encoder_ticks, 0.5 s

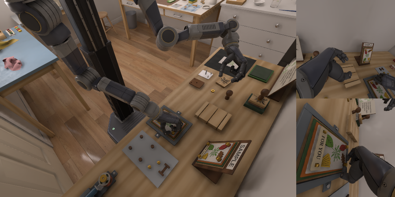R joints -34 10 20 73 10 -36 -65, 538 -60 820, 47 -26 -84, 49 87 0, 11, tips 17 28 107, 17 66 108, 7 43 73, -10 42 64, -21 39 57. L joints -6 50 71 63 14 -95 -32, 596 242 1000, 1 -80 -60, -100 -1 0, 40, tips 15 -20 124, 24 -74 126, 7 -75 126, -10 -40 66, -22 -39 60. Torso joints 701. Base. Camera 723 -316 1484, -50 39 -77, 71 70 -11
1659,2158,2277,2882,2159,1643,1312,11,17,28,107,17,66,108,7,43,73,-10,42,64,-21,39,57,1984,2616,2858,2760,2210,972,1683,40,15,-20,124,24,-74,126,7,-75,126,-10,-40,66,-22,-39,60,701,0,0,2048

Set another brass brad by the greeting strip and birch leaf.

1676,2154,2286,2932,2148,1597,1325,11,17,29,107,17,66,108,7,43,74,-10,41,65,-21,39,59,1983,2616,2857,2761,2210,973,1683,40,15,-20,124,24,-74,126,7,-75,126,-10,-40,66,-21,-39,59,701,0,0,2048
